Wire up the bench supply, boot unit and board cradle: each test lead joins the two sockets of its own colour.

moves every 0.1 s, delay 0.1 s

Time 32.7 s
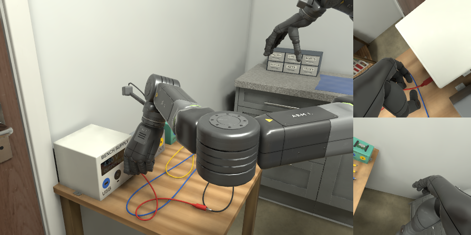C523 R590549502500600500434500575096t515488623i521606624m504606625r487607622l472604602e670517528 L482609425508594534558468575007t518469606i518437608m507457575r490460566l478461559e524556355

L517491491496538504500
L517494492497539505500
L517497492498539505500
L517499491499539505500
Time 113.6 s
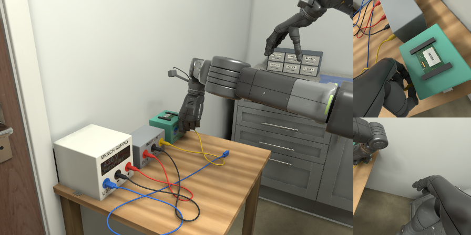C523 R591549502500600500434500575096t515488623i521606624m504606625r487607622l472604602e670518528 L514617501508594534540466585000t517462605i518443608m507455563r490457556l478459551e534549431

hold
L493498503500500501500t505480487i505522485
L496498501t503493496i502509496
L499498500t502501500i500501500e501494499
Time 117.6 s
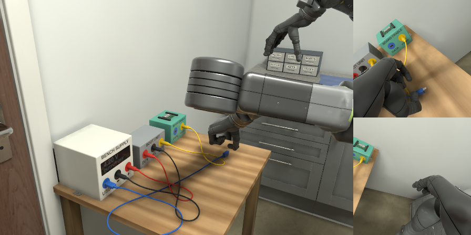C523 R590549502500600500434500576096t515488623i521606624m504606625r487607622l472604602e670518528 L542617468509599511578500438013t518473607i518433608m506457574r490459566l478461559e520540383

hold
L501507499
L501514499
L501516500
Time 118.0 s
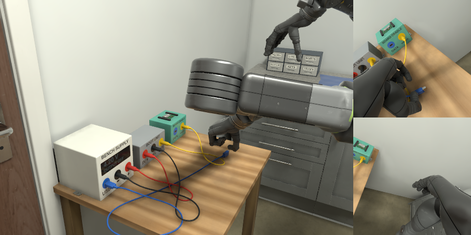C523 R590549502500600500434500575096t515488623i521606624m504606625r487607622l472604602e670517528 L542619467509599511578500438013t518473607i518433608m506457574r490459566l478461559e520540383

L501513500
L501508500e498511499
L500503500e499510498
L499499501
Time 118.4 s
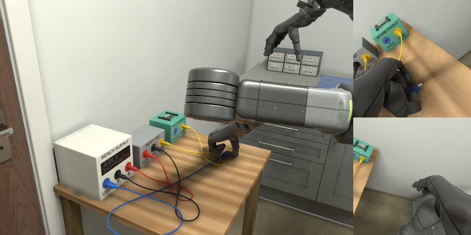C523 R590549502500600500434500575096t515488623i521606624m504606625r487607622l472604602e670517528 L542624467509599511578500438013t518473607i518433608m506457574r490459566l478461559e519545385

L498497502
L497496503
L496496504
L495496504
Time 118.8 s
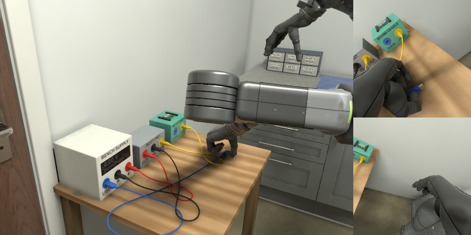C523 R590549502500600500434500575096t515488623i521606624m504606625r487607622l472604602e670517528 L541624468509599511578500438013t518473607i518433608m506457574r490459566l478461559e519546384

L495497504
L495499504
L495500504
L495500504
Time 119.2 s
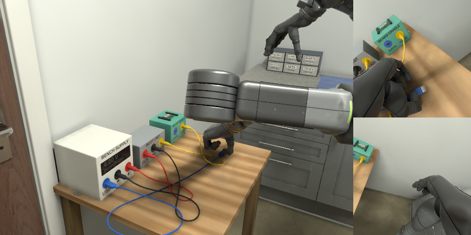C523 R590549502500600500434500575096t515488623i521606624m504606625r487607622l472604602e670517528 L538623470509599511578500438013t518473607i518433608m506457574r490459566l478461559e519545384

L496500504
L496501504i499500500
L496501504
Lt499501500
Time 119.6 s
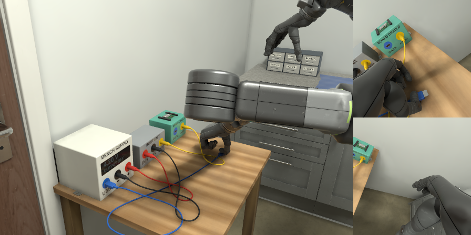C523 R590549502500600500434500575096t515488623i521606624m504606625r487607622l472604602e670517528 L536624472509599511578500438013t518473606i517433608m506457574r490459566l478461559e519546385

hold
hold
L500500500
L500498500
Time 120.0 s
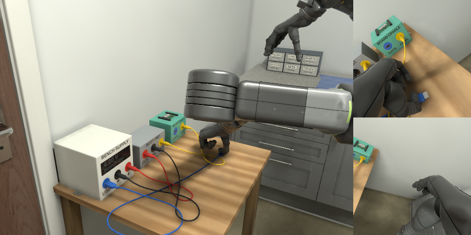C523 R590549502500600500434500575096t515488623i521606624m504606625r487607622l472604602e670517528 L536624473509599511578500438013t517473606i517433608m506457574r490459566l478461559e519546385

L500496500
L501493499t500500501
L502490499501499500500
L505493495500497500500
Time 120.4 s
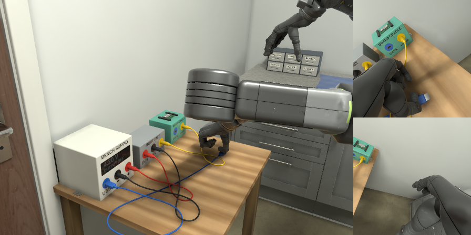C523 R590549502500600500434500575096t515488623i521606624m504606625r487607622l472604602e670517528 L535623473509599511578500438014t517473606i517433608m506457574r490459566l478461559e519545385

L509497491500495500500
L511500489500494500500e500499501
L510500490500494500500
L507500494500496500500
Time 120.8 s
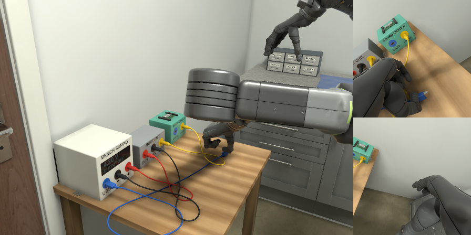C523 R590549502500600500434500575096t515488623i521606624m504606625r487607622l472604602e670517528 L539621469508599512583500444013t517473607i517433608m506457574r490459566l478461559e519545384

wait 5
L501499500
hold
hold
L506502498500505500500
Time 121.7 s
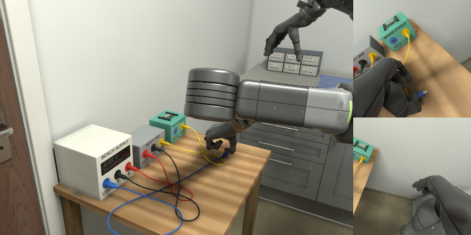C523 R590549502500600500434500575096t515488623i521606624m504606625r487607622l472604602e670517528 L540621468508599512584500446013t517473607i517433608m506457574r490459566l478461559e519545385

L510505496500510500500
L509506496500508501500
L504507498
L502506499499501500500
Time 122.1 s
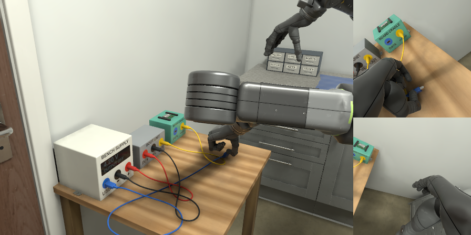C523 R590549502500600500434500575096t515488623i521606624m504606625r487607622l472604602e670517528 L542623467508599512579501438010t517470604i517433608m506457574r490459566l478461559e519546383

L501506500t501504503
L499504501t501505504
L497503502
L496502503t501505505
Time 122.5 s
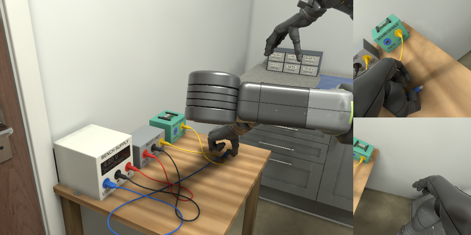C523 R591549502500600500434500575096t515488623i521606624m504606625r487607622l472604602e670517528 L542623468509599511578500438011t517471603i517433608m506457574r490459566l478461559e519546384

L495501503t501505505
L495501504
L494502504t501504505
L494503504
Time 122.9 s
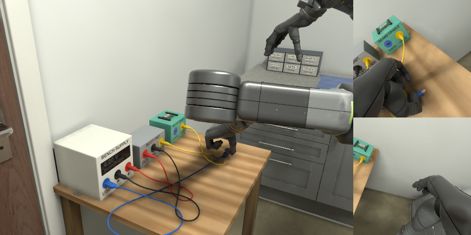C523 R591549502500600500434500575096t515488623i521606624m504606625r487607622l472604602e670517528 L540622469509599511578500437015t518475606i517433608m506457574r490459566l478461559e519545384

L494504504t500502503
L494505504t500501502e500500504
L494507504t500500502e500500505
L495508503t499499502
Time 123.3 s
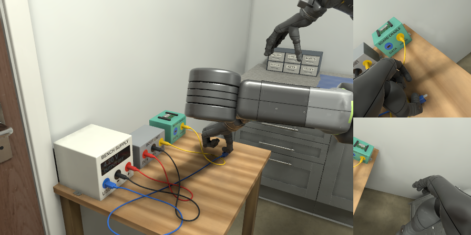C523 R591549502500600500434500575096t515488623i521606624m504606625r487607622l472604602e670517528 L537622471509599511578500437015t518475608i517433608m506457574r490459566l478461559e520545385

L496507502t499500502
L498506501t499499501
Lt498499500
hold
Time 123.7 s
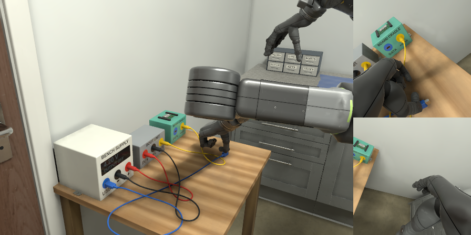C523 R590549502500600500434500575096t515488623i521606624m504606625r487607622l472604602e670517528 L536622473509599511578499438014t518474608i517433608m506457574r490459566l478461559e520544386

Lt499500500
L500503498t499500500
L500500498
L500496498t499500500
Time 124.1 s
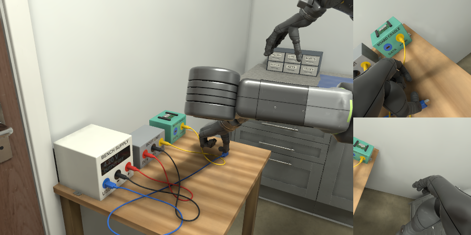C523 R590549502500600500434500575096t515488623i521606624m504606625r487607622l472604602e670517528 L536623473509599510578499438013t518473607i517433608m506457574r490459566l478461559e520545386

L501493498t499500499
L505493495501497501500
L509497492501495500500t500500499
L511500490500494500500
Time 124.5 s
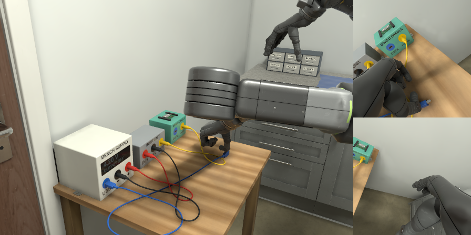C523 R590549502500600500434500575096t515488623i521606624m504606625r487607622l472604602e670517528 L537621471508599511580500440013t517473606i517433608m506457574r490459566l478461559e520544385

L510501490500494500500
L506500493500496500500
L503499497
hold
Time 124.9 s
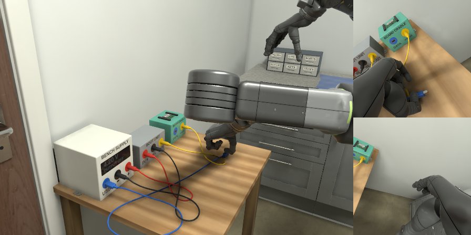C523 R590549502500600500434500575096t515488623i521606624m504606625r487607622l472604602e670517528 L540621468508599512584500445013t517473606i517433608m506457574r490459566l478461559e519545385

hold
L506499497500503500500
L511498495500506500500e501496498
L513498493500508501500
L512499494500507501500
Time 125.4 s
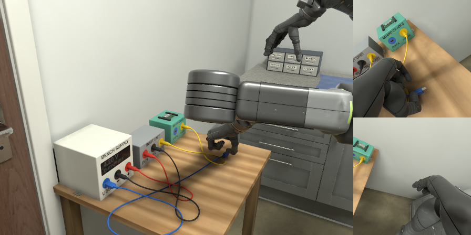C523 R590549502500600500434500575096t515488623i521606624m504606625r487607622l472604602e670517528 L542621467508599511581500442013t517473606i517433608m506457574r490459566l478461559e519545384

L508504496500505500500
L503508498
L501508499
L501504500
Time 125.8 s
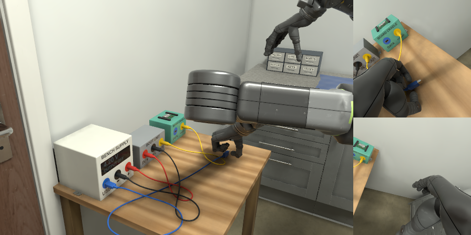C523 R590549502500600500434500575096t515488623i521606624m504606625r487607622l472604602e670517528 L545623465509599511577500436013t517473606i517433608m506457574r490459566l478461559e519546383

L503500499
L504497497
L505496496
L506496496
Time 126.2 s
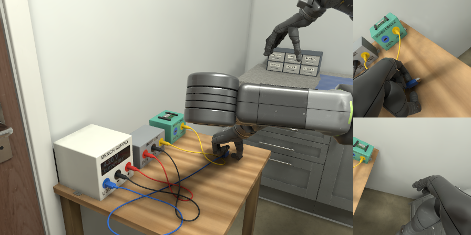C523 R590549502500600500434500575096t515488623i521606624m504606625r487607622l472604602e670517528 L545624465509599511577500436013t517473606i517433608m506457574r490459566l478461559e519546383

L507497495
L507498495
L506499495
L506499495
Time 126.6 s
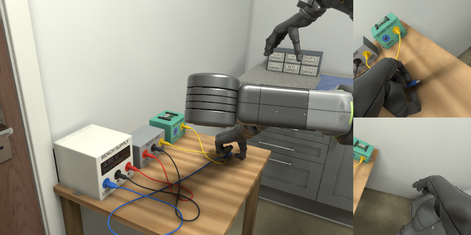C523 R590549502500600500434500575096t515488623i521606624m504606625r487607622l472604602e670517528 L548623463509599511577500436013t517473606i517433608m506457574r490459566l478461559e519546382

L506500495
L507501495
L506501496
L506501496
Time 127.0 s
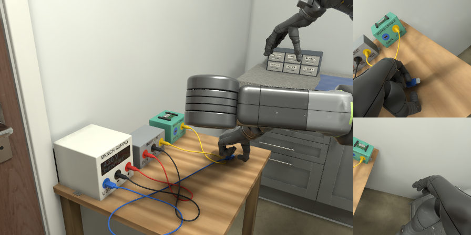C523 R590549502500600500434500575096t515488623i521606624m504606625r487607622l472604602e670517528 L550623461509599511577500436013t517473606i517433608m506457574r490459566l478461559e519547382

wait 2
L501500499i500501500
hold
L502498499
L502496499e501494502
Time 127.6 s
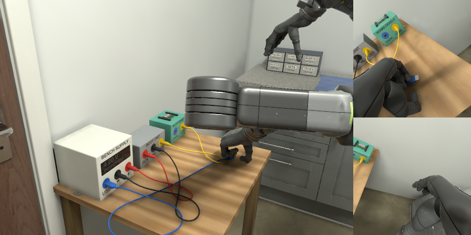C523 R590549502500600500434500575096t515488623i521606624m504606625r487607622l472604602e670517528 L551624460509599511577500436013t517473606i517433608m506457574r490459566l478461559e519548381

L501492500e501491501
L500490501e501493499
L496493503499502500500
L491497506500505500500
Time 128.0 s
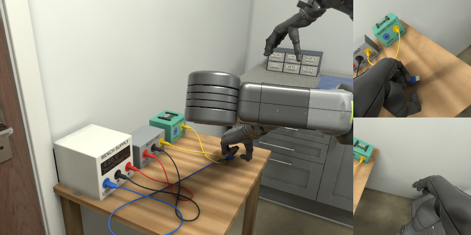C523 R590549502500600500434500575096t515488623i521606624m504606625r487607622l472604602e670517528 L551622460509599511577500436013t517473606i517433608m506457574r490459566l478461559e519545381

L488500507500506500500
L488500506500506500500
L493499504
hold
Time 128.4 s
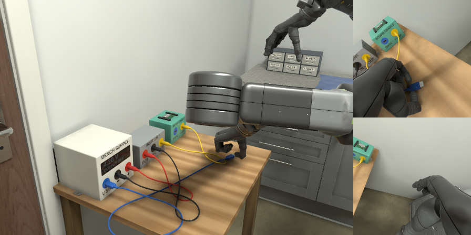C523 R590549502500600500434500575096t515488623i521606624m504606625r487607622l472604602e670517528 L547621462510599509572500430013t517473606i517433608m506457574r490459566l478461559e520545378

hold
hold
L500504499501508500500
L499508498501515501500
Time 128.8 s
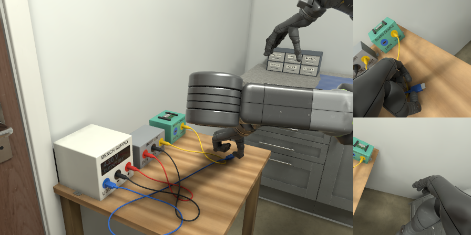C523 R590549502500600500434500575096t515488623i521606624m504606625r487607622l472604602e670517528 L546621463510599510571500430013t517473606i517433608m506457574r490459566l478461559e520545378

L499510498500512501500e500511488
L501507499t501497500i501503500e499512494
L502505500t501495500i501505500e499508499
L501502500
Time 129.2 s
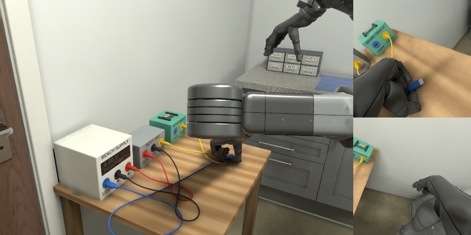C523 R590549502500600500434500575096t515488623i521606624m504606625r487607622l472604602e670517528 L546625462511599508560500420011t517472606i518435608m506457574r490459566l478461559e520548374

L501500500i500505500
Li500505500
Lt500499500i500505500
Lt500499499i500503498
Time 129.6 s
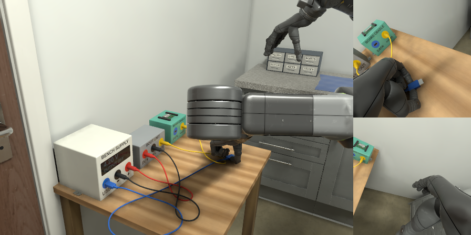C523 R590549502500600500434500575096t515488623i521606624m504606625r487607622l472604602e670517528 L546626462511599508560500420005t518468606i518440608m506457574r490459566l478461559e520549374

L501500500t501490495i502510494m500500497r500500497l501500498
Lt502482490i504516489
Lt502481489i504518488m500500497l501499497
Lt502479488i504520487m500500497r500500497
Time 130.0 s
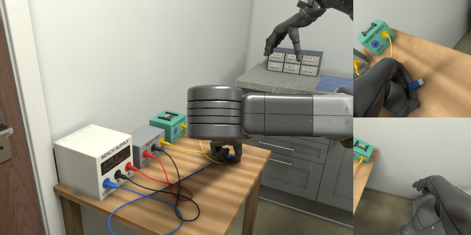C523 R590549502500600500434500575096t515488623i521606624m504606625r487607622l472604602e670517528 L546626462511599508560500420004t518468606i518441607m506457572r490459564l479460557e520549374

L501495500m500500497l501500498
L501488500m500500497r500500497l500500498
L500480500501495500500m500500497r500500497l500500498
L500473500500486500500
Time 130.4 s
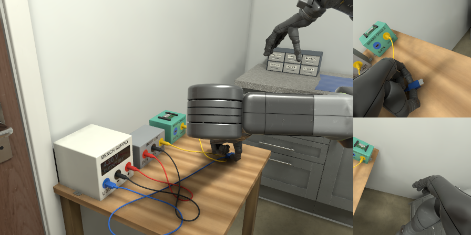C523 R590549502500600500434500575096t515488623i521606624m504606625r487607622l472604602e670517528 L546623463511599509561500421003t518467606i519441608m506457568r490459561l479460555e520548373

L498471502500477500500m500500497r500499497l500499498e500485517
L496474505500471500500
L492480508500467500500m500500497r500499498l500499498
L489487510500466500500
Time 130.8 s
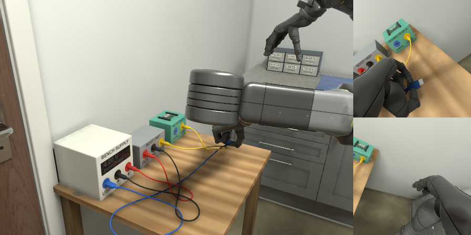C523 R590549502500600500434500575096t515488623i521606624m504606625r487607622l472604602e670517528 L544613463508599512581501441003t518467606i519441608m506457565r490459558l478459553e520543379

L488492511500466500500m500499498r500499498e502493539
L487494511500466500500e506494542
L487496511499466500500e506497539
L488497511500466500500e506501535
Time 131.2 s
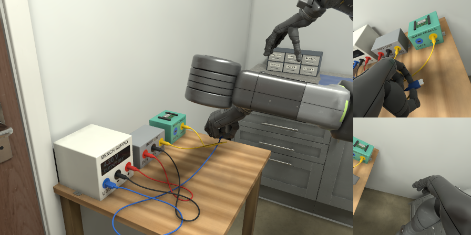C523 R590549502500600500434500575096t515488623i521606624m504606625r487607622l472604602e670517528 L538610468501599514600500493004t518467606i519441608m506456563r490458556l478459551e521541394

L488498511500466501500e507504534
L486498511500466501500e508506532
L486499511500466500500e509503529
L486500512500466500500e512498531
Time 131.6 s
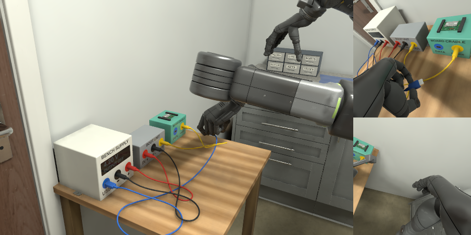C523 R590549502500600500434500575096t515488623i521606624m504606625r487607622l472604602e670517528 L533609473495599513594500535004t518467606i519441608m506456563r490458556l478459551e524542408

L485502512500467500500e515492532
L482504514500467500500e516495532
L482507513500471500500e513505527
L484512510500480500500e509513521
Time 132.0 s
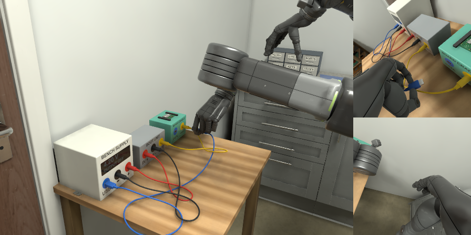C523 R591549502500600500434500575096t515488623i521606624m504606625r487607622l472604602e670517528 L525611479489599509562500579004t518467606i519441608m506456563r490458556l478459551e529540421

L489511506500489501500
L495505502501496501500
hold
hold
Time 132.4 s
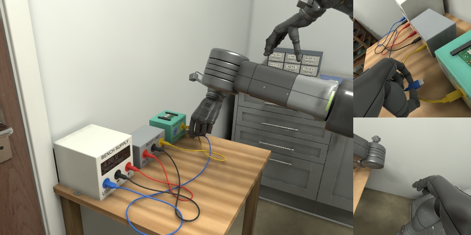C523 R590549502500600500434500575096t515488623i521606624m504606625r487607622l472604602e670517528 L521615481487599507550500587004t518467606i519441608m506456563r490458556l478459551e532544427

L501499499500500500500
L500499500
L496500502499499500500
L490501505498498499500
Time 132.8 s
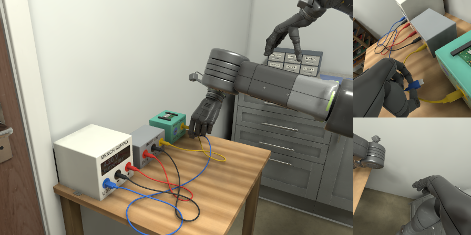C523 R590549502500600500434500575096t515488623i521606624m504606625r487607622l472604602e670517528 L520615481487599507549500587004t518467606i519441608m506456563r490458556l478459551e532544427

L484503507497497498500
L482503509497496498500
L484502509497496499500
L487500507
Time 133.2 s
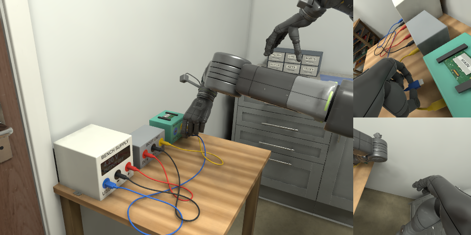C523 R590549502500600500434500576096t515488623i521606624m504606625r487607622l472604602e670517528 L514616485490599502545503589004t518467606i519441608m506456563r490458556l478459551e534547431

L491499504499499500500
hold
hold
L500498499
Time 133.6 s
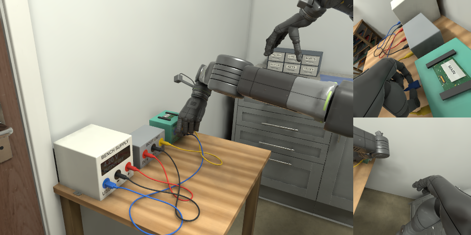C523 R591549502500600500434500575096t515488623i521606624m504606625r487607622l472604602e670517528 L511617486490600500544504590004t518467606i519441608m506456563r490458556l478459551e537549435

hold
L500498500
L499498501
L498498501501501500500
L497499501
